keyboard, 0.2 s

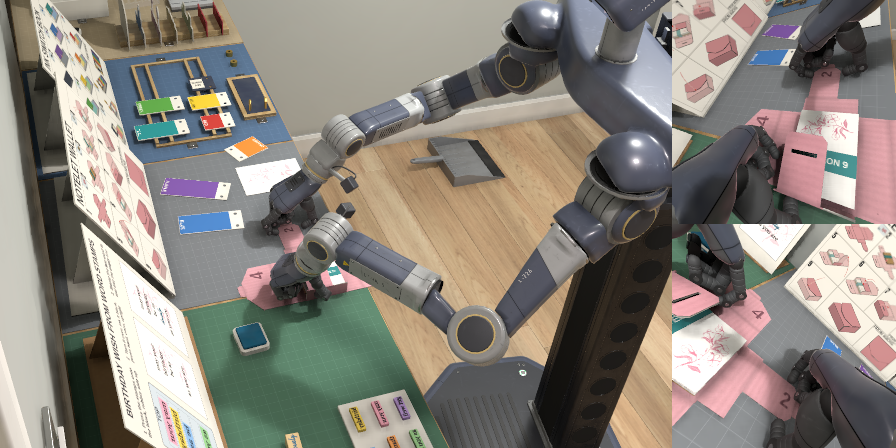R -32 1257 1400, -1 100 0, -92 0 -40, 30, tips 15 15 108, 16 78 109, 6 44 74, -10 40 66, -21 39 60. L 4 1250 1217, 26 96 6, 85 -20 -48, 31, tips 16 -15 108, 16 -79 108, 6 -43 75, -10 -40 66, -21 -39 60. Base. Camera 2055, 3 66 75, 100 -5 0

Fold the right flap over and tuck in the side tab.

R> w1 x6 thumb 1 3 0 index 1 -2 0 L> f1
